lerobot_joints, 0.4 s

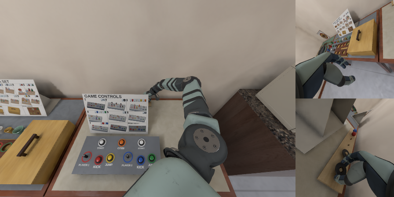R joints 86 59 52 64 14 -29 -104, 535 -421 833, 0 0 -100, 77 63 0, 36, tips 13 14 104, 20 62 105, 5 63 105, -8 35 50. L joints 74 110 134 126 78 -4 -59, 340 463 1114, 0 0 -100, -98 -17 0, 34, tips 13 -16 105, 20 -62 105, 5 -62 106, -8 -34 55. Torso joints 788. Base. Head -42 49. Camera 111 -52 1518, 48 -44 -76, -67 -74 0
{"right_j1.pos": 86.4, "right_j2.pos": 59.5, "right_j3.pos": 52.3, "right_j4.pos": 64.1, "right_j5.pos": 14.1, "right_j6.pos": -29.2, "right_j7.pos": -104.2, "right_grip.pos": 45, "right_thumb_x.pos": 12.9, "right_thumb_y.pos": 13.9, "right_thumb_z.pos": 104.3, "right_index_x.pos": 20.2, "right_index_y.pos": 62.2, "right_index_z.pos": 105.3, "right_middle_x.pos": 5.2, "right_middle_y.pos": 62.9, "right_middle_z.pos": 105.3, "right_ring_x.pos": -8.3, "right_ring_y.pos": 34.9, "right_ring_z.pos": 50.1, "left_j1.pos": 74.2, "left_j2.pos": 110.4, "left_j3.pos": 133.8, "left_j4.pos": 125.7, "left_j5.pos": 77.5, "left_j6.pos": -3.6, "left_j7.pos": -59.0, "left_grip.pos": 42, "left_thumb_x.pos": 12.6, "left_thumb_y.pos": -15.9, "left_thumb_z.pos": 104.5, "left_index_x.pos": 19.7, "left_index_y.pos": -62.1, "left_index_z.pos": 105.2, "left_middle_x.pos": 5.2, "left_middle_y.pos": -62.4, "left_middle_z.pos": 105.6, "left_ring_x.pos": -8.1, "left_ring_y.pos": -34.0, "left_ring_z.pos": 55.1, "t1.pos": 787.6, "forward.pos": 0.0, "left.pos": 0.0, "turn_left.pos": 0.0, "pan.pos": -41.9, "tilt.pos": 49.2}

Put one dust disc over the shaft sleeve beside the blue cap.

{"right_j1.pos": 102.7, "right_j2.pos": 62.5, "right_j3.pos": 46.7, "right_j4.pos": 70.6, "right_j5.pos": 24.9, "right_j6.pos": -33.5, "right_j7.pos": -109.3, "right_grip.pos": 26, "right_thumb_x.pos": 13.4, "right_thumb_y.pos": 20.4, "right_thumb_z.pos": 103.7, "right_index_x.pos": 19.3, "right_index_y.pos": 59.3, "right_index_z.pos": 104.4, "right_middle_x.pos": 5.2, "right_middle_y.pos": 59.3, "right_middle_z.pos": 104.6, "right_ring_x.pos": -8.3, "right_ring_y.pos": 34.9, "right_ring_z.pos": 50.0, "left_j1.pos": 74.2, "left_j2.pos": 110.4, "left_j3.pos": 133.8, "left_j4.pos": 125.7, "left_j5.pos": 77.5, "left_j6.pos": -3.6, "left_j7.pos": -59.0, "left_grip.pos": 42, "left_thumb_x.pos": 12.7, "left_thumb_y.pos": -15.5, "left_thumb_z.pos": 104.5, "left_index_x.pos": 20.5, "left_index_y.pos": -61.6, "left_index_z.pos": 105.3, "left_middle_x.pos": 5.3, "left_middle_y.pos": -62.8, "left_middle_z.pos": 105.9, "left_ring_x.pos": -8.1, "left_ring_y.pos": -34.3, "left_ring_z.pos": 55.2, "t1.pos": 787.7, "forward.pos": 0.0, "left.pos": 0.1, "turn_left.pos": 0.0, "pan.pos": -41.9, "tilt.pos": 49.2}
